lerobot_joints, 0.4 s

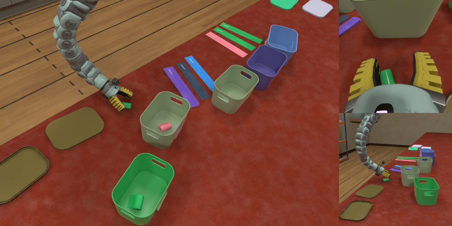R joints 66 13 1 -15 54 -16 -22, 341 94 79, 29 80 -53, 95 -32 3, 60. Torso joints 812. Camera 1215 203 1099, -63 7 -78, -1 100 10
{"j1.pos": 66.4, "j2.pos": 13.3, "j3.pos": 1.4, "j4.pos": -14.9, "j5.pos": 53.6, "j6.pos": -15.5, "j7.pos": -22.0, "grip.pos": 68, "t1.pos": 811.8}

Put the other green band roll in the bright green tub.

{"j1.pos": 58.9, "j2.pos": 12.6, "j3.pos": 4.8, "j4.pos": -12.8, "j5.pos": 46.8, "j6.pos": -18.0, "j7.pos": -16.9, "grip.pos": 67, "t1.pos": 811.8}
